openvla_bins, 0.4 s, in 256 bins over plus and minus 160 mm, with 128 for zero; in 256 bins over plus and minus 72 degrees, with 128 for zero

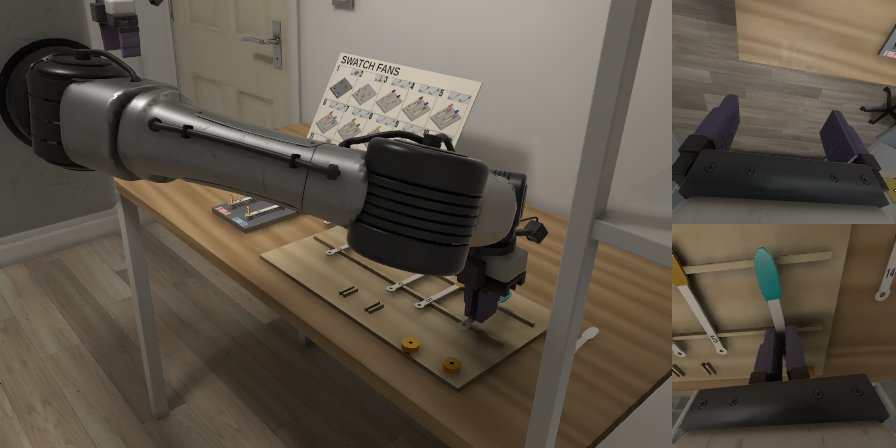R 208 120 869, 0 90 44, 71 31 -63, 9. L -462 -380 1305, 0 90 44, 63 34 -70, 94. Base. Camera 538, 0 -90 -44

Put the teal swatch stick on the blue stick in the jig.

94 97 156 128 129 128 0 128 128 128 128 128 128 255 128 128 128
